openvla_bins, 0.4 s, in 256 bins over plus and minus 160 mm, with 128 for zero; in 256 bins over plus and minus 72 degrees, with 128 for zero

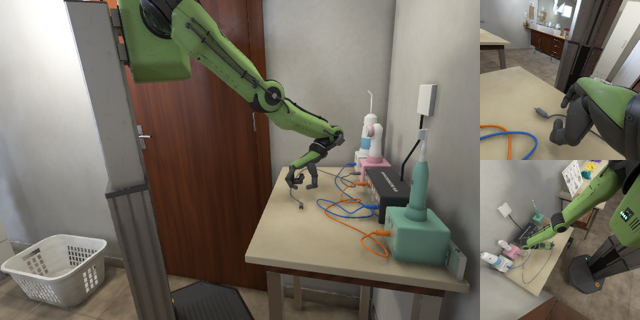R 207 102 796, -2 100 -9, -100 -2 -3, 14, tips 18 26 107, 17 68 108, 6 43 74, -10 41 66. Base. Camera 373, -9 -96 -27

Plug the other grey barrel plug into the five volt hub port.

127 131 126 128 128 128 39 128 128 128 128 128 128 128 128 128 128 128 128 128 128 128
